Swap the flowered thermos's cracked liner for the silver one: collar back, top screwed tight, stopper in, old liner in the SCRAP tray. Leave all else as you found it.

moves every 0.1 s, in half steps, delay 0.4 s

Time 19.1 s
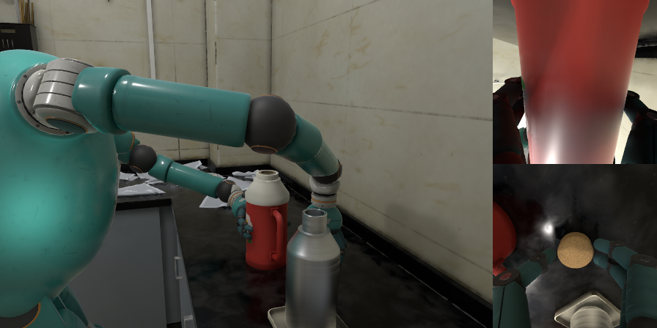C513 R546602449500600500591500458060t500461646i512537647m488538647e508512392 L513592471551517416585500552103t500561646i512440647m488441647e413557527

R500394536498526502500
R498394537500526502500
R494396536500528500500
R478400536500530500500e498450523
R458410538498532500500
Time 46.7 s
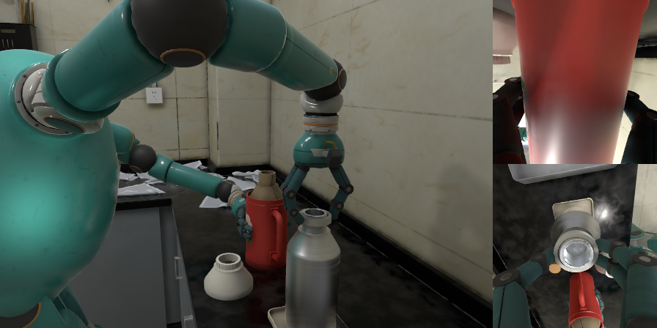C513 R532556400500600500402500482050t500466645i512534647m488533646e484483344 L513592471551517416585500552103t500560646i512440647m488441647e413557527

R500510500 Li500530500
R500510500
R500508500
hold
hold
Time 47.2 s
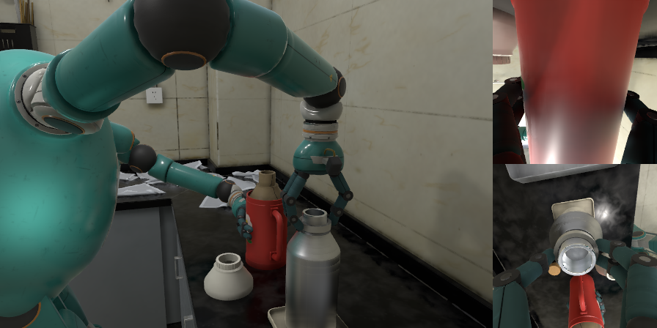C513 R532559400500600500402500482050t500466645i512534647m488533646e484483344 L513592471551517416585500552103t500560646i512440647m488441647e413557527

Rt500506499i500494499m500495499
R500500500t500501500i500500501m500500501
Rt500498500i500502500m500502500
Rt500497500i500503500m500503500
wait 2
R500482500t500499500
R500464502t500499500
R499454506
R496456513m500501500
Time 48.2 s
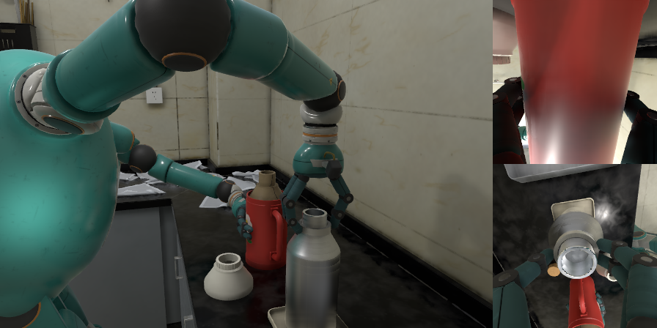C513 R532560400500600500402500482056t500463645i512536647m488536646e484484344 L513592471551517416585500552103t500560646i512440647m488441647e413557527

R490468536
R485484564
R481494587e541512546
R477498600
R474498606
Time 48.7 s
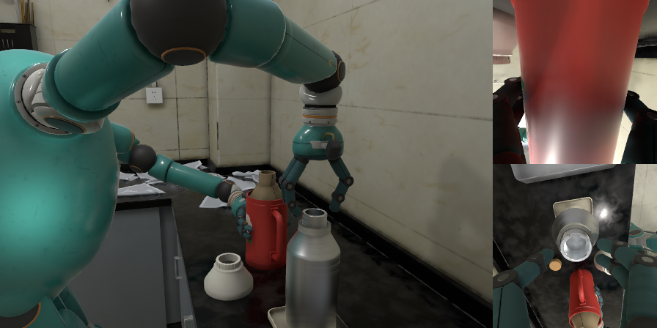C513 R531550402500600500402500482058t500462645i512537647m488537646e485482345 L513592471551517416585500552103t500560646i512440647m488441647e413557527

R472502606
R474500606
R474500606e544516588
R474500606e536508591
R476500606
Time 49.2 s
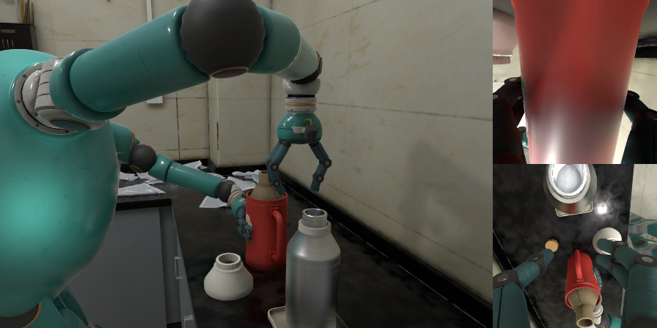C513 R525548428500600500402500482058t500462645i512537647m488537646e497487361 L513592471551517416585500552103t500560646i512440647m488441647e413557527

R477498601
R476504594500500500500
R482514572
R490528546t500504500i500496500m500496500
R496534521t500512500i500488500m500488500
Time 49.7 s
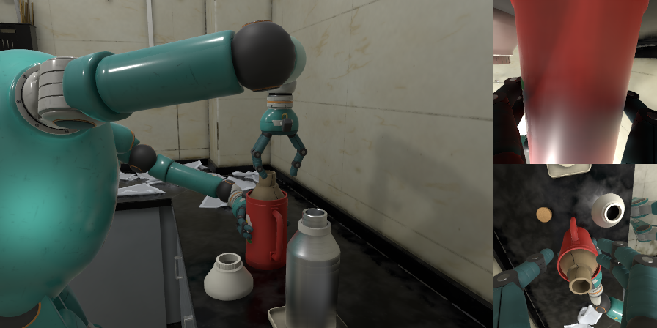C513 R518548457500600500402500482058t500462645i512537647m488537646e507491386 L513592471551517416585500552103t500560646i512440647m488441647e413557527

R499530506i500488500
R500518500t500501500i500499500m500499500
Rt500504499i500497499m500497499
R500502500t500510497i500493498m500493498
Rt500519494i500485496m500485496
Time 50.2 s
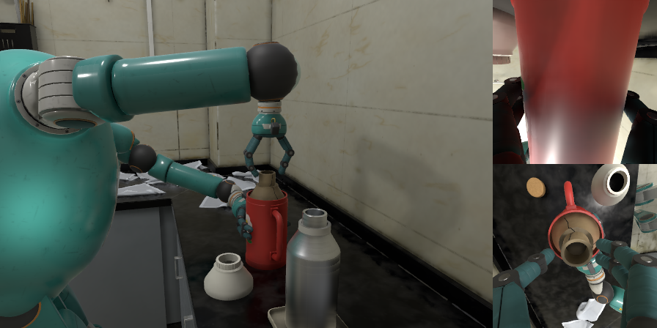C513 R514553471500600500402500483051t500466645i512534647m488534646e508494397 L513592471551517416585500552103t500560646i512440647m488441647e413557527

Rt500516495m500487497
Ri500487497m500486497
Rt500515495
Rm500487497
hold
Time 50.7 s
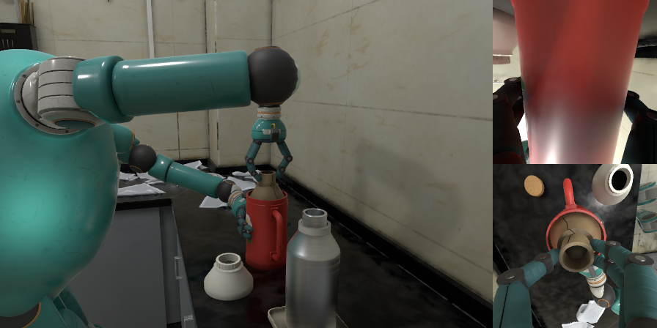C513 R514556471500600500402500482036t500474644i512527646m488527646e508496397 L513592471551517416585500552103t500560646i512440647m488441647e413557527

hold
R500480500
R500458500
R500430502
R500412500e494456503
R500406500e493452505
R500406500e493456507
R500408500e492460510
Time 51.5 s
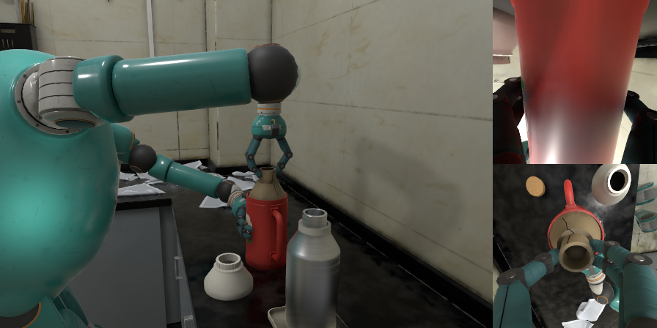C513 R514552471500600500402500482036t500474644i512526646m488527646e508494396 L513592471551517416585500552103t500560646i512440647m488441647e413557527

R500408500e490460512
R500406500
R499414496e488456510
R496432478498502498500e484450489
R492452455500506498500
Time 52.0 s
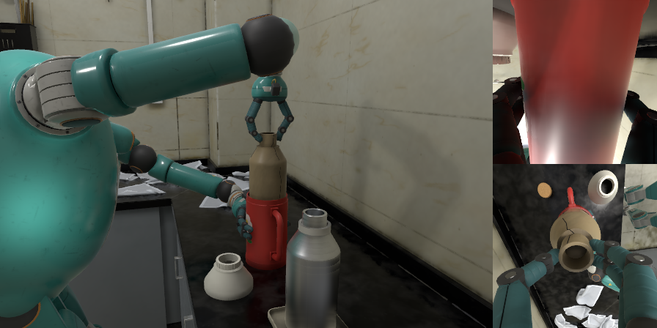C513 R514525471500600500402500483036t500474644i512526646m488527646e506480398 L514592471551517416585500552103t500560646i512440647m488441647e413557527

R485474426500510500500
R481494402500514500500
R479500392500516500500
R478502388498516500500
R478506388498514502500
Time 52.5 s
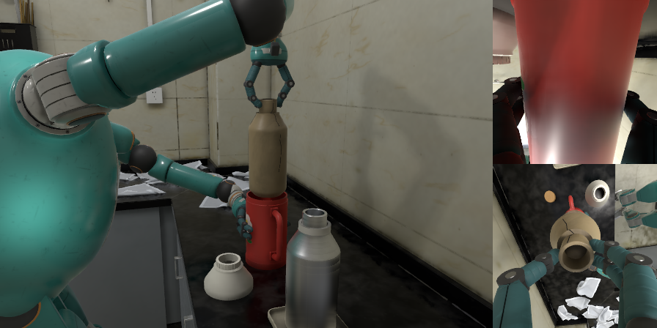C513 R512506465501600500401501486035t500474644i512526646m488527646e503471391 L513592471551517416585500552103t500560646i512440647m488441647e413557527

R479510390498514502500
R479510390500514500500
R479512390500516500500
R479514390498516500500
R479516390498514500500
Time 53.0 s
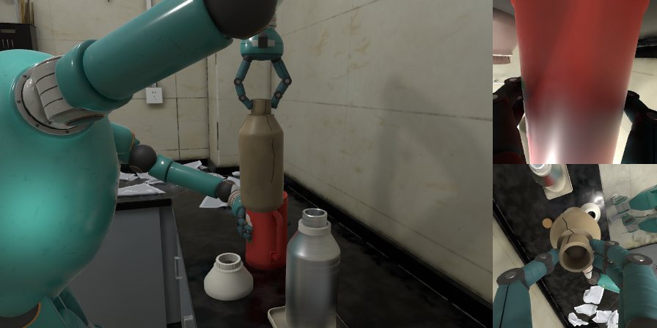C513 R507508437500600500400500498035t500474644i512526646m488527646e496473367 L513592471551517416585500552103t500560646i512440647m488441647e413557527

R487518391498514500500
R497522391500516502500
R512528394500516502500e414512448
R527534400500516500500
R543538407500516498500
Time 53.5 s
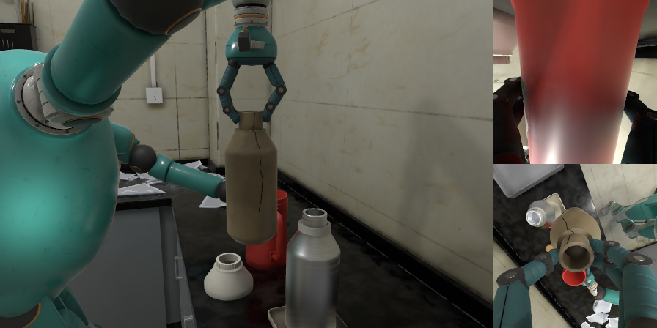C513 R502512407501600500401501512035t500474644i512526646m488527646e476475340 L513592471551517416585500552103t500560646i512440647m488441647e413557527

R554540413498516498500
R563542420498516500500
R568544423500516500500
R570546425500516498500
R570544427500514498500e526506508
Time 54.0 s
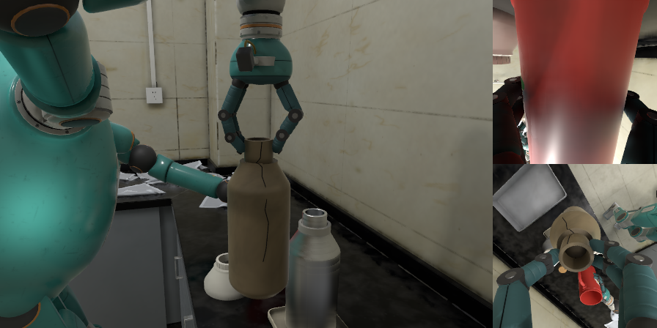C513 R508522376500600501404500529035t500474644i512526646m488527646e452477327 L513592471551517416585500552103t500560646i512440647m488441647e413557527

R565542432500514498500e532508509
R560536439500512498500e532506511
R545526454500510498500
R530518472
R514506487498502498500
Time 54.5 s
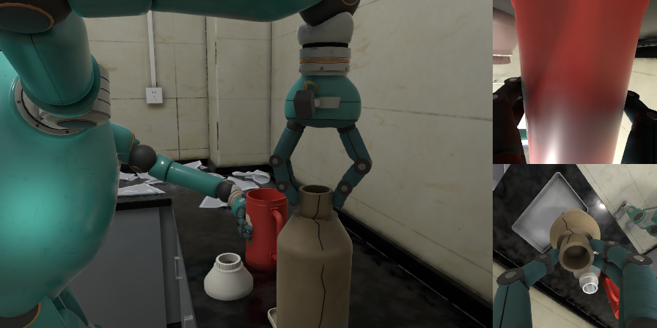C513 R527535354500600500409500542035t500474644i512526646m488527646e457477328 L513592471551517416585500552103t500560646i512440647m488441647e413557527

hold
hold
hold
R500512502
R500530502
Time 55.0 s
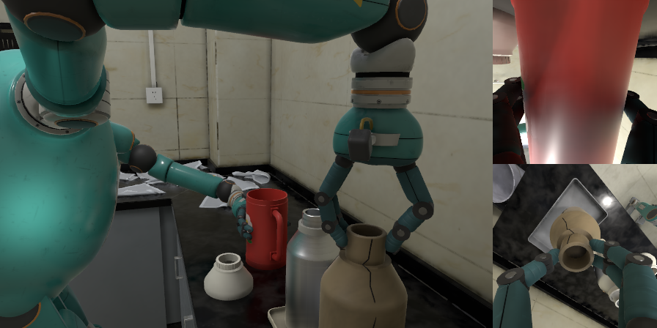C513 R535541344501600499412501548035t500474644i512526646m488527646e462478330 L513592471551517416585500552103t500560646i512440647m488441647e413557527

R500544502
R500550502502500500500
R500544502
R500534500
R500522500
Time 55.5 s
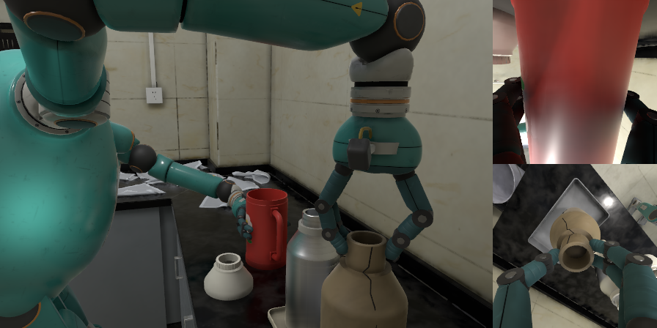C513 R535545345501600499412501548035t500474644i512526646m488527646e462478330 L513592471551517416585500552103t500560646i512440647m488441647e413557527

R498516500
R498508500
hold
hold
Rt500512497i500491498m500490498
